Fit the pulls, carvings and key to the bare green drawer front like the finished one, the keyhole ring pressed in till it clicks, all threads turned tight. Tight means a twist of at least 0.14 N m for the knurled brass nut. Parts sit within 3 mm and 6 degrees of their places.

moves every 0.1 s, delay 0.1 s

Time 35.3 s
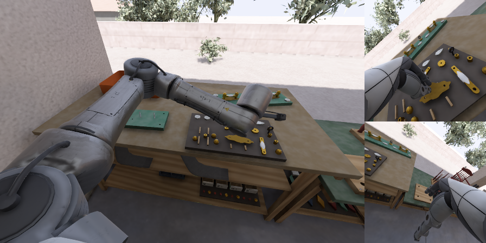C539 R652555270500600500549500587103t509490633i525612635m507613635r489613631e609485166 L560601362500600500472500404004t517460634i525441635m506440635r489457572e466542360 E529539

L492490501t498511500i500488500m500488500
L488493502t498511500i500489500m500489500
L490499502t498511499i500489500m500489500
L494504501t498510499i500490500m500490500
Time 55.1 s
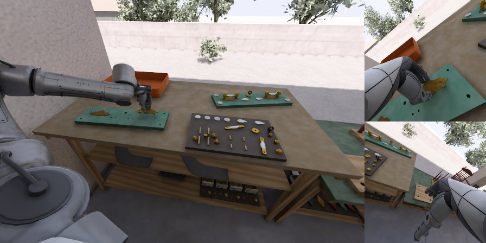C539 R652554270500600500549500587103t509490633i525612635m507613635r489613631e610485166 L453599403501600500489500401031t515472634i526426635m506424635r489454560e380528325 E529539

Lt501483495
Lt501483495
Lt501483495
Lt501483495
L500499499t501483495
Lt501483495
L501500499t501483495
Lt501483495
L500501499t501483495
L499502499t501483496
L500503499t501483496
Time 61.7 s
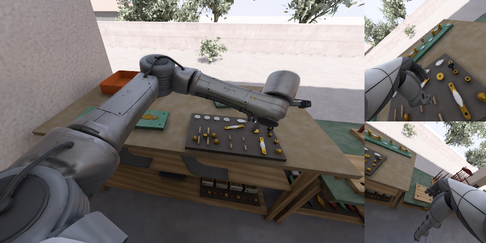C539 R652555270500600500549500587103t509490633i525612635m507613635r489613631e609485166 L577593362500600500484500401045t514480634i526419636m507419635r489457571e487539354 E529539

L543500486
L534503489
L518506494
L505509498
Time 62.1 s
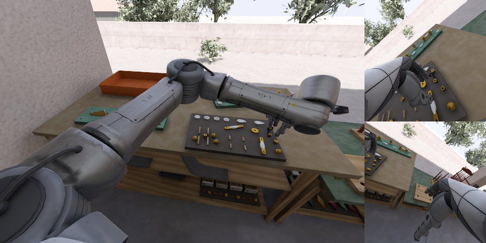C539 R651555270500600500549500587103t509490633i525612635m507613635r489613631e609484166 L594594357499600499483499401045t514480634i526419636m507419635r489457571e501541347 E529539

L498507500
hold
L498500500
hold
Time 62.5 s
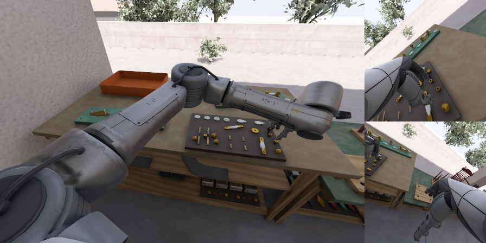C539 R651555270500600500549500587103t509490633i525612635m507613635r489613631e609485166 L595597357499600500483499401045t514480634i526419636m507419635r489457571e502543347 E529539

L499499500
hold
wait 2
L498499500
L497499501
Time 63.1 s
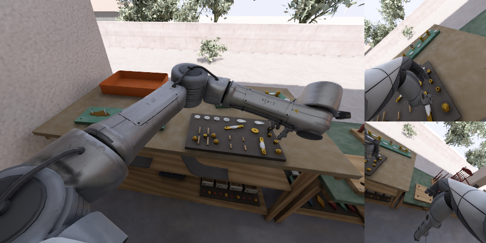C539 R651555270500600500549500587103t509490633i525612635m507613635r489613631e609485166 L595597357500600500483500401045t514480634i526419636m507419635r489457571e501543347 E529539

hold
hold
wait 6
L502501499t500497501i500504500m500503501
L506504498t501494501i500507500m500506501
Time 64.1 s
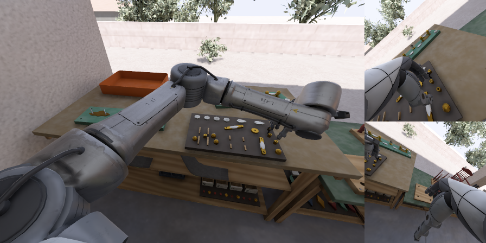C539 R651555270500600500549500587103t509490633i525612635m507613635r489613631e609485166 L595597357500600500483500401045t514480634i526419636m507419635r489457571e502543347 E529539

L507512498t501491500m500509500
L506519498500501499500t501494500i500506500e507511496
L503523499t501495500i500505500m500505500e504512498
L500521500t500498499i500502499m499502499
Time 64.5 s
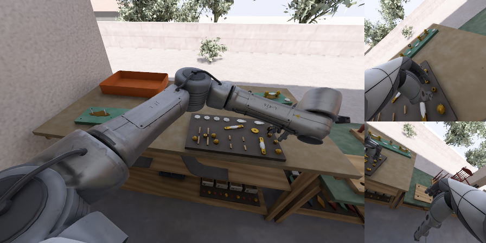C539 R651555270500600500549500587103t509490633i525612635m507613635r489613631e609485166 L598603357500600499482499402028t515471634i526427636m507428635r489457571e504547345 E529539

L499515499t501492498i500504499m499504499r500500498
L499510499t500501500i500501500m500501500r501500500
L498505499t500496499i500503499m500502499r500500499
L498502500t500490498i499505499m500504499r500500497
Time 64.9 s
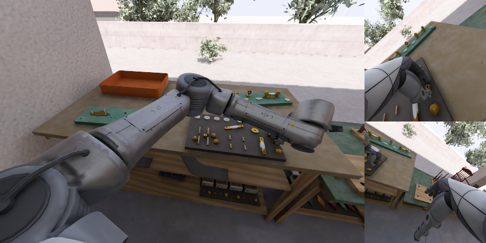C539 R651555270500600500549500587103t509490633i525612635m507613635r489613631e609485166 L598609356500600500482500402020t516468634i526431635m507432635r490457571e504550345 E529539

Lt501486496i499507498m500506498
L499500500t500490497i499505499r500500497
Lt498510503i501495502m500495502r500500503
Lt498513504i501494502m500493503r500500504
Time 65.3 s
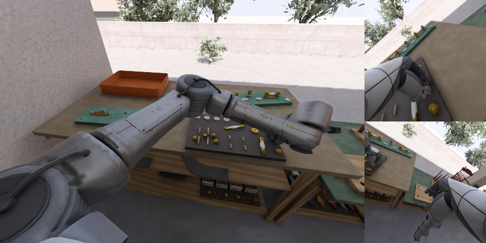C539 R651555270500600500549500587103t509490633i525612635m507613635r489613631e609485166 L598610357500600500482500402007t517459631i525435634m507436633r489456567e504550345 E529539

Lt498513503
Lt499503500i500499500m500498500
Lt500499499
Lm500501500
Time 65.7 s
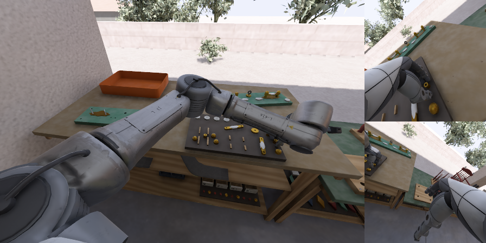C539 R651555270500600500549500587103t509490633i525612635m507613635r489613631e609485166 L598610356500600500482500402024t515470634i526430636m507430635r489456571e504550345 E529539

Lt501494500i500504500m500504500
Lt501495500i500506500m500505500
Lt501496500i500506500m500505500
Lt501496500i500506500m500505500
Lt501496500i500506500m500505500
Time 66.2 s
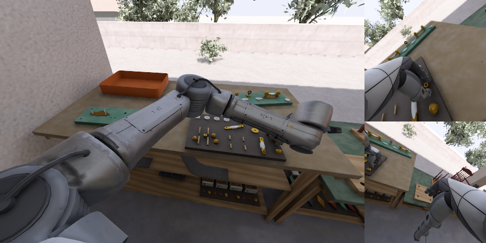C539 R651555270500600500549500587103t509490633i525612635m507613635r489613631e609485166 L598610356500600500482500402013t516464634i526436636m507435635r489456571e504550345 E529539

Lt501496500i500507500m500505500
Lt500501500i500507499m500505500
Lt500496499i499503499m500501499
Lt501490497i499502498m500502498r500500498
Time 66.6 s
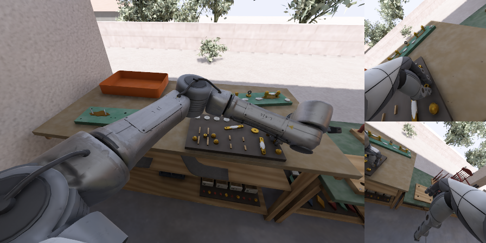C539 R651555270500600500549500587103t509490633i525612635m507613635r489613631e609485166 L598610357500600500482500402007t516464635i526442636m507440636r489456571e504550345 E529539

Lt502485495i498503498m500503497r500500497
Lt501488496r500500497
Lt501489497i498507498m499506498r500500497
Lt501490497r500500497
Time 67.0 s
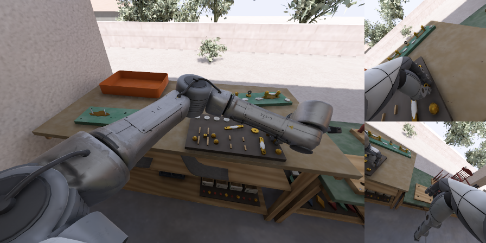C539 R651555270500600500549500587103t509490633i525612635m507613635r489613631e609485166 L598610357500600500482500402005t517460634i526440636m507439635r489456568e504550345 E529539

Lt501490497r500500497
L499498500t501490497r500500497
L499495500t501489496i499507497r500499497
L499491499t500489496r500499497
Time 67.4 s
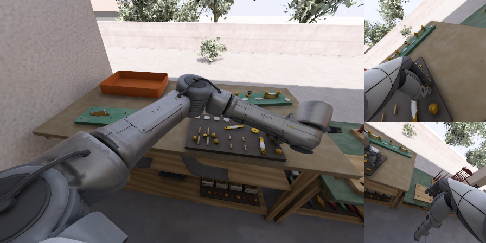C539 R651555270500600500549500587103t509490633i525612635m507613635r489613631e609485166 L598610357500600500482500402004t517461634i526441636m506440635r489456564e504550345 E529539

L498486499t500489497
L498483499t500489497r500499498
L499483500t500489497
L499487500t500489497r500499499
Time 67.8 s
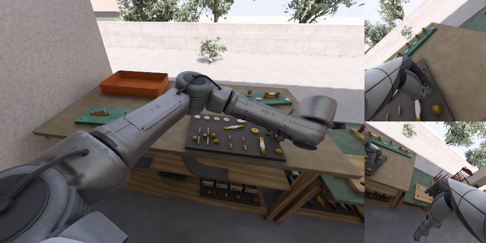C539 R651555270500600500549500587103t509490633i525612635m507613635r489613631e609485166 L598604356500600500482500402004t517461634i526441635m506440635r489455561e504547346 E529539

L499492500t500489497r500499499
Lt500489496
Lt500489496
Lt500489496
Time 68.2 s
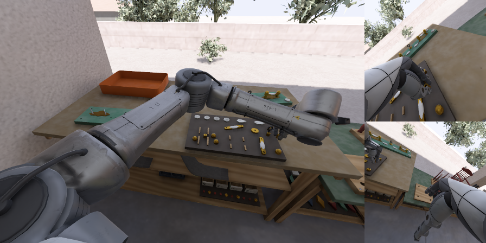C539 R651555270500600500549500587103t509490633i525612635m507613635r489613631e609485166 L598602357500600499482500402004t517461634i526441636m506440635r489454560e504546345 E529539

Lt500489497
Lt500489497
L498495499t500489497
L498489499t500489496
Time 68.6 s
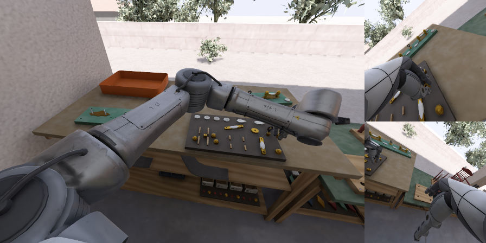C539 R651555270500600500549500587103t509490633i525612635m507613635r489613631e609485166 L598602356500600500482500402004t517461634i526441635m506440635r489454560e504546346 E529539

L492483501t500489496e496487502
L478480505t500489496
L462481509500499500500t500489497
L451487512t500489497
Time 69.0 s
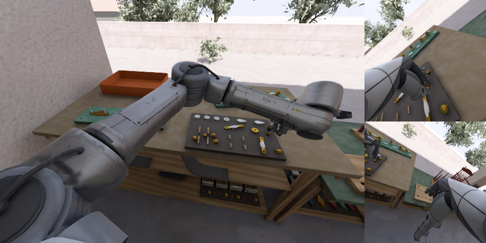C539 R651554270500600500549500587103t509490633i525612635m507613635r489613631e609485166 L592594358500600500482500402004t517461634i526441635m506440635r489454560e496540350 E529539

L445494513t500489497
L443498513500500500500t499489496i498506498e450497518
L443499513t499489496e448496515
L444499513t499489496e446497512
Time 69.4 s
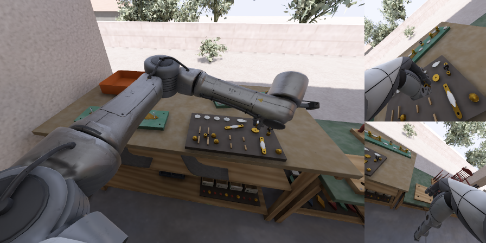C539 R652554270500600500549500587103t509490633i525612635m507613635r489613631e609485166 L570592363501600501483501401004t517461634i526441636m506440635r489454560e474539358 E529539

L443500513t499489497
L443500513500499500500t499489497
L444500513t499489497
L443500513t499489496e443498498
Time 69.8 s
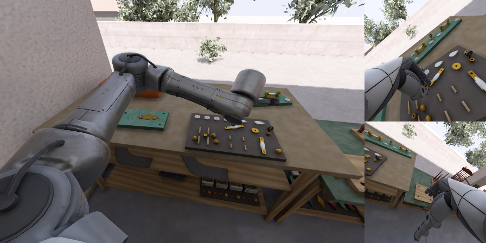C539 R652555270500600500549500587103t509490633i525612635m507613635r489613631e609485166 L546592369502600501484501401004t517461634i526441636m506440635r489454560e450539360 E529539

L443500513t499489496e443496494
L444499513t499489496e445495490
L444499513500499500500t499490497e445495486
L444499513t499490497e446494482
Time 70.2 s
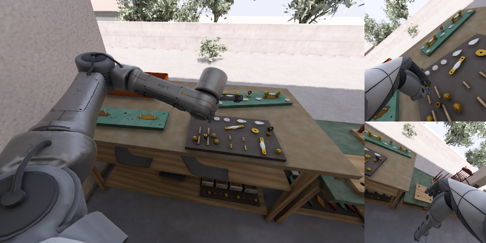C539 R652555270500600500549500587103t509490633i525612635m507613635r489613631e610485166 L523592375502600501484501401004t517461634i526441636m506440635r489454560e425537356 E529539

L444500513t499490497e447493478
L444499513t499489497
L444500513500499500500t498489497
L445499513t498489497
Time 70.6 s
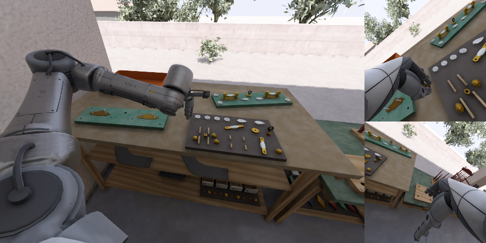C539 R652554270500600500549500587103t509490633i525612635m507613635r489613631e610485166 L499592381502600501485502401004t517461634i526441636m506440635r489454560e402533345 E529539

L446499513t498489496
L445499513t498489496
L445499512500499500500t498489496
L445499512t498489497
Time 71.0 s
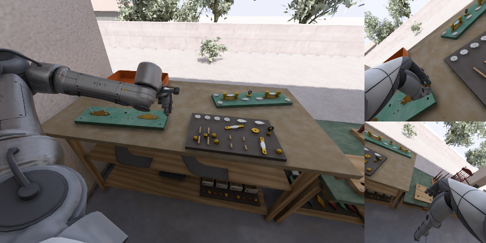C539 R652554270500600500549500587103t509490633i525612635m507613635r489613631e610485166 L476592386502600501485502401004t517461634i526441636m506440635r489454560e384528329 E529539

L445499512501499500500t498489497
L445499513t498489497
L445499513t498489496m501505497
L445499512t498489496
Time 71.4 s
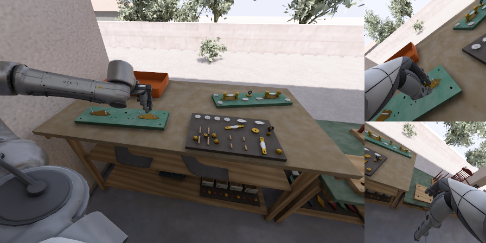C539 R652554270500600500549500587103t509490633i525612635m507613635r489613631e610485166 L452592392503600502486502401004t517461634i526441636m506440635r489454560e374522314 E529539

L445499512t498489496
L445499512501499500500t498489496m499505498
L446499512t498489496
L445499512t498489497
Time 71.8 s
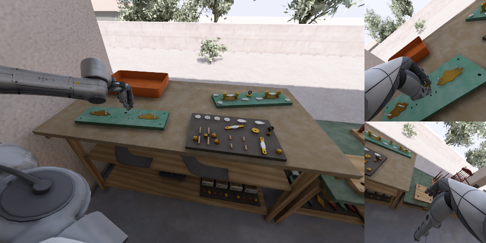C539 R652554270500600500549500587103t509490633i525612635m507613635r489613631e610485166 L429592398503600502487503401004t517461634i526441636m507440635r489454560e370517303 E529539

L445499513t498489497e495497487
L446499513500499500500t497489497
L447499512t497489497
L445499511501499500500t497489496
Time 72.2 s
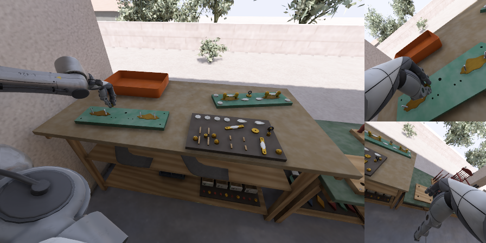C539 R652554270500600500549500587103t509490633i525612635m507613635r489613631e610485166 L405592404504600502487503401004t517461634i526441636m506440635r489454560e369516298 E529539

L446499512t497489496
L448502512t497489496
L456506510t497489497
L471511506t497489497
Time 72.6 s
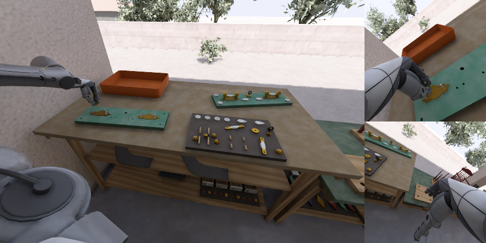C539 R652554270500600500549500587103t509490633i525612635m507613635r489613631e610485166 L382594409504600503488504401004t517461634i526441636m506440635r489454560e369517300 E529539

L486512502t497489497
L495510499t497489496
L500506499t497489496
L501502499t497489496
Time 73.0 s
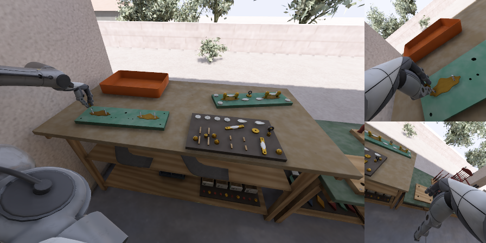C539 R652554270500600500549500587103t509490633i525612635m507613635r489613631e610485166 L377599411504600503488504401004t517461634i526441636m506440635r489454560e370518302 E529539

L500500499t497489496
Lt497489497
Lt497489497
Lt497489496
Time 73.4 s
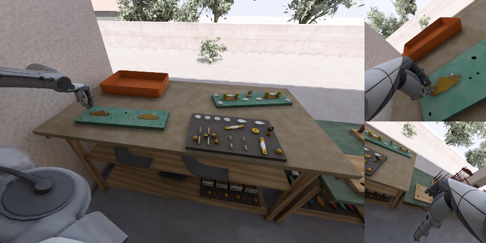C539 R652554270500600500549500587103t509490633i525612635m507613635r489613631e610485166 L376599411503600503488504401004t517461634i526441636m506440635r489454560e370518302 E529539

Lt497489496
Lt497489496
Lt496489497
L502498498t496489497
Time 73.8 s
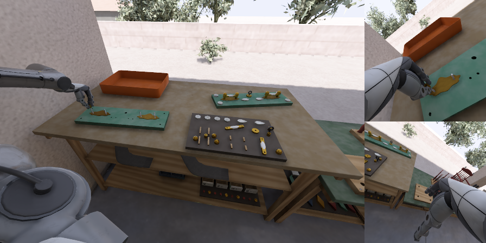C539 R652554270500600500549500587103t509490633i525612635m507613635r489613631e610485166 L376599411503600503488504401004t517461634i526441636m506440635r489454560e370518302 E529539

L503498498t496489496
Lt496489496
L500499499500500499500t496489496
L500499499t496489496
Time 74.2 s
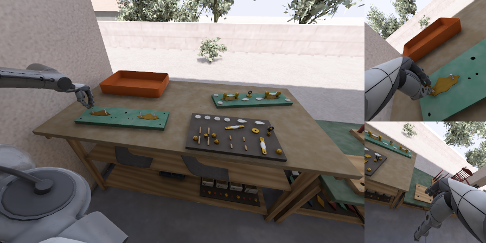C539 R652554270500600500549500587103t509490633i525612635m507613635r489613631e610485166 L377599411503600503488504401004t517461634i526441636m506440635r489454560e370518302 E529539

Lt496489496
Lt496489496
Lt496489497
Lt496489497
